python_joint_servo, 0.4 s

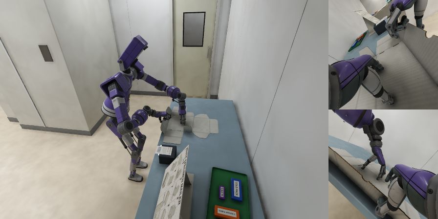R joints 49 44 -79 128 -24 -68 79, 401 -51 54, 41 11 -91, 88 22 43, 32, tips 16 14 108, 16 79 107, 6 43 74, -10 40 66. L joints 65 25 -55 75 74 -62 -47, 519 40 16, 1 0 -100, -22 98 0, 86, tips 15 2 125, 21 -98 126, 3 -100 124, -12 -100 122. Torso joints 476. Base. Camera 675 -1299 995, -19 82 -54, 98 20 -4
right.servo_j([0.849, 0.775, -1.384, 2.241, -0.427, -1.187, 1.377])
right.gripper.move(0.032)
right.move_thumb(0.016, 0.014, 0.108)
right.move_index(0.016, 0.079, 0.107)
right.move_middle(0.006, 0.043, 0.074)
right.move_ring(-0.010, 0.040, 0.066)
left.servo_j([1.141, 0.437, -0.954, 1.312, 1.294, -1.081, -0.813])
left.gripper.move(0.086)
left.move_thumb(0.015, 0.002, 0.125)
left.move_index(0.021, -0.098, 0.126)
left.move_middle(0.003, -0.100, 0.124)
left.move_ring(-0.012, -0.100, 0.122)
torso.move(0.476)
base.move(0.000, 0.000, 0.000)

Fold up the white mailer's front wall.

right.servo_j([0.971, 0.727, -1.334, 2.071, -0.276, -1.068, 1.345])
right.gripper.move(0.029)
right.move_thumb(0.015, 0.016, 0.107)
left.servo_j([1.127, 0.432, -0.954, 1.281, 1.306, -1.071, -0.850])
left.gripper.move(0.087)
left.move_index(0.021, -0.097, 0.126)
left.move_middle(0.004, -0.101, 0.125)
torso.move(0.475)
